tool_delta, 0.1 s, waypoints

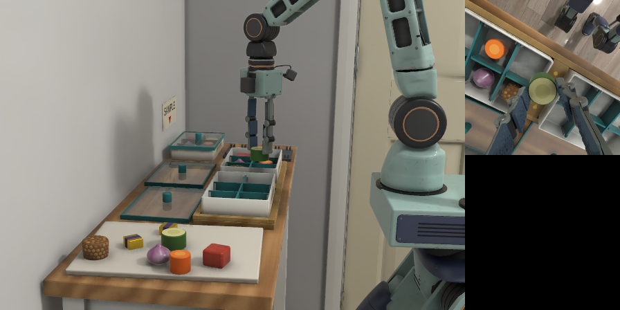R 72 336 1489, 1 100 -1, 60 -1 -80, 44. Base. Camera 459, 0 24 97, 100 -1 0

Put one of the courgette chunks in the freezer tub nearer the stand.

R557447501501501500497 B500500500
